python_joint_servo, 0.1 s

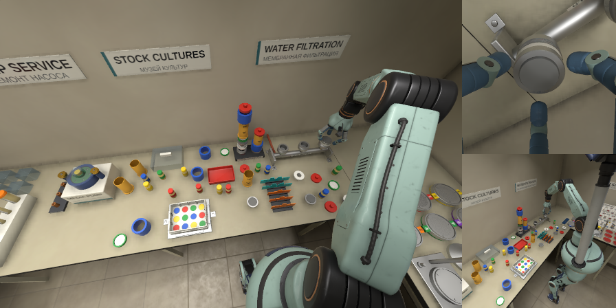R joints 34 51 69 5 55 -63, 517 -355 135, 1 1 -100, 90 43 2, 56, tips 0 -36 147, 31 18 147, -31 18 147. Torso joints 307. Base. Head -9 54. Camera 42 199 770, 57 -9 -81, -15 -99 0
arm.servo_j([0.600, 0.899, 1.205, 0.087, 0.956, -1.097])
arm.gripper.move(0.056)
arm.move_thumb(0.000, -0.036, 0.147)
arm.move_index(0.031, 0.018, 0.147)
arm.move_middle(-0.031, 0.018, 0.147)
torso.move(0.307)
base.move(0.000, 0.000, 0.000)
head.move(-0.150, 0.950)

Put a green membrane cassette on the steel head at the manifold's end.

arm.servo_j([0.616, 0.827, 1.276, 0.089, 0.958, -1.141])
